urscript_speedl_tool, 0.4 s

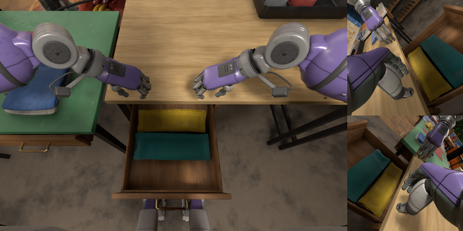R 114 409 256, 1 99 15, -100 1 0, 35, tips 15 22 124, 21 71 125, 4 72 125, -12 71 121. L -124 409 255, -1 99 14, -100 -1 0, 35, tips 15 -22 124, 21 -72 125, 4 -72 125, -13 -72 121. Base. Head 0 66. Camera 1286, 0 91 41, 100 0 0

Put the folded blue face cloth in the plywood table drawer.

speedl(in_tool([-0.078, -0.009, 0.001, -0.17, 0.01, 0.01]), a=5) # right
rq_move(162) # right
set_thumb([0.000, 0.000, 0.000]) # right
set_index([0.000, 0.000, 0.000]) # right
set_middle([0.000, 0.000, 0.000]) # right
set_ring([0.000, 0.000, 0.000]) # right
speedl(in_tool([-0.079, 0.008, 0.001, 0.17, 0.01, 0.00]), a=5) # left
rq_move(162) # left
set_thumb([0.000, 0.000, 0.000]) # left
set_index([0.000, 0.000, 0.000]) # left
set_middle([0.000, 0.000, 0.000]) # left
set_ring([0.000, 0.000, 0.000]) # left
set_base([0.000, 0.000, 0.000])
set_head([0.00, 0.00])
